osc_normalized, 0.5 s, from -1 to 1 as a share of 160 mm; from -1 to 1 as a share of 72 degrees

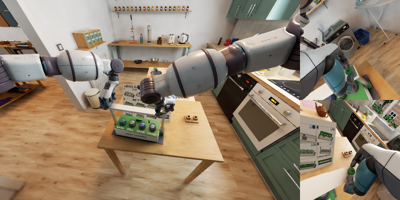R 579 -27 255, -1 -1 -100, 63 -78 0, 18, tips 24 31 133, 26 84 135, 9 55 87. L 604 328 255, 0 1 -100, 99 -13 0, 17, tips 24 -31 133, 25 -84 135, 9 -54 89. Base. Camera 163 11 712, 75 9 -65, 12 -99 0

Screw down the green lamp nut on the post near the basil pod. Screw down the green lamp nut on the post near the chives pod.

[0.031, 0.003, 0.012, 0.007, 0.005, 0.804, 0.73, 0.000, 0.000, 0.000, 0.000, 0.000, 0.000, 0.000, -0.005, 0.012, 0.028, 0.005, 0.002, 0.001, -0.006, 0.801, 0.73, 0.000, 0.000, 0.000, 0.000, 0.000, 0.000, 0.000, -0.003, 0.019, 0.000, 0.000, 0.000]
